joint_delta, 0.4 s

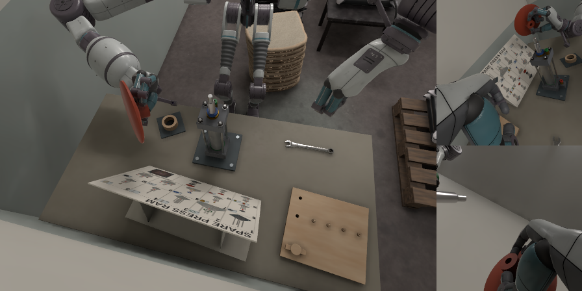R joints 118 63 -95 119 -77 -62 120, 789 -179 331, 95 20 23, -28 26 92, 18, tips 27 31 133, 25 82 136, 9 56 78. L joints 149 67 -88 108 106 -72 0, 693 279 303, -1 0 -100, -72 70 1, 10, tips 24 -37 133, 26 -79 135, 9 -55 93. Torso joints 285. Base. Camera 1070 88 789, -42 -13 -90, -16 98 -6

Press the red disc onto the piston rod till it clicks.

R535487476483361547471485t499521493i504478488m500500500 L501501501502500500501499i500500500m500500499 B500500500
